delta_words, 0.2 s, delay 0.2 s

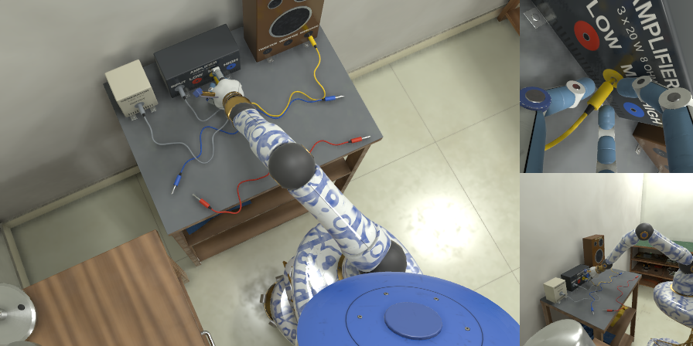R -114 1510 731, -32 63 71, 66 -39 64, 26, tips 0 -22 147, 18 10 146, -18 11 147. Base. Camera 1570, 0 96 29, 100 0 0

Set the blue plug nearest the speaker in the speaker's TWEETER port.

R right 9 up 17 near 9 tipaway 3 cw 4 tipleft 1t500500500i500500500m500500500 B500500500
